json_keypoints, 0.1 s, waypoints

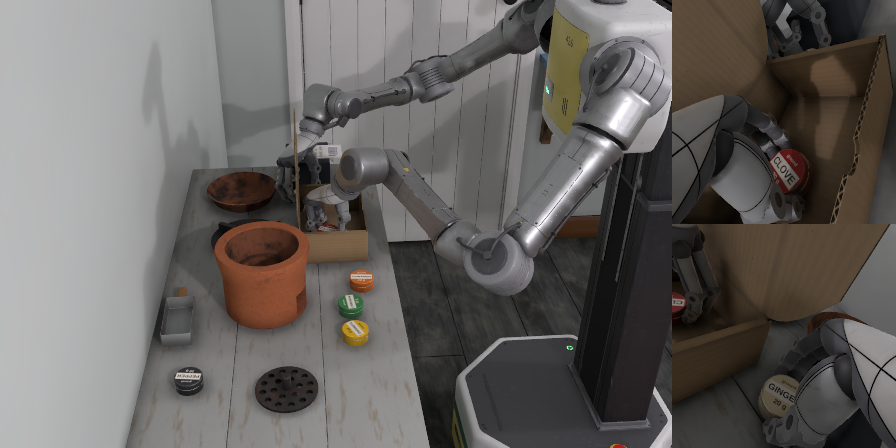R 669 -166 19, -14 23 -96, 86 51 0, 45, tips 13 19 134, 26 80 136, 7 81 136, -11 43 72. L 617 17 21, 0 0 -100, -75 66 0, 46, tips 13 -18 134, 26 -81 136, 7 -81 136, -11 -46 60. Base. Camera 656 1444 912, -3 -85 -52, -100 5 -2
{"right": {"points": [686.4, -193.4, 135.0, 641.6, -182.7, 19.5, 697.4, -149.4, 19.3], "thumb": [13.4, 19.3, 134.1], "index": [25.7, 79.7, 135.6], "middle": [6.7, 81.4, 135.6], "ring": [-10.8, 43.5, 71.6]}, "left": {"points": [617.0, 17.5, 140.7, 592.5, 39.1, 20.6, 642.0, -4.9, 20.9], "thumb": [13.3, -18.3, 133.7], "index": [26.4, -80.8, 135.8], "middle": [6.8, -80.7, 135.6], "ring": [-10.9, -46.2, 60.1]}, "base": [0.0, 0.0, 0.000]}

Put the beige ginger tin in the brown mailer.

{"right": {"points": [684.7, -192.5, 134.8, 647.1, -179.0, 19.0, 690.2, -153.5, 18.7], "thumb": [13.8, 20.1, 134.0], "index": [25.7, 76.2, 135.6], "ring": [-11.3, 43.5, 71.3]}, "left": {"points": [616.8, 17.7, 140.8, 589.8, 41.6, 20.5, 644.8, -7.4, 21.0], "thumb": [12.8, -15.4, 134.0], "index": [26.4, -84.9, 135.8], "middle": [6.9, -84.8, 135.6], "ring": [-10.8, -45.1, 61.1]}, "base": [-0.1, 0.2, 0.000]}
